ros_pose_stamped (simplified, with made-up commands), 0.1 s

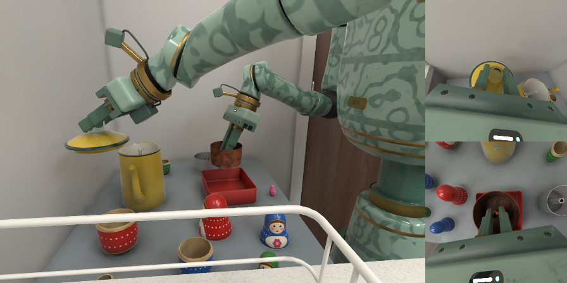R 412 -130 133, 42 11 -90, 28 -96 1, 14. L 675 58 256, 83 -24 -51, -28 -96 0, 29. Base. Camera 492 508 345, -6 -96 -28, -100 7 -1
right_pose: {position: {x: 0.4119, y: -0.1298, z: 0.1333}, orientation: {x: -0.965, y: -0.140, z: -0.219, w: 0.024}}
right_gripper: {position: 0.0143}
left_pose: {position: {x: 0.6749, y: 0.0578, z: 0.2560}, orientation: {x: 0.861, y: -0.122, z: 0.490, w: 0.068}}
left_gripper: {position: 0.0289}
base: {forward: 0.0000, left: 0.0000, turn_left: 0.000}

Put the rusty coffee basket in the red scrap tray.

right_pose: {position: {x: 0.4103, y: -0.1300, z: 0.0888}, orientation: {x: -0.965, y: -0.140, z: -0.220, w: 0.026}}
right_gripper: {position: 0.0088}
left_pose: {position: {x: 0.6752, y: 0.0577, z: 0.2559}, orientation: {x: 0.861, y: -0.122, z: 0.490, w: 0.068}}
left_gripper: {position: 0.0222}
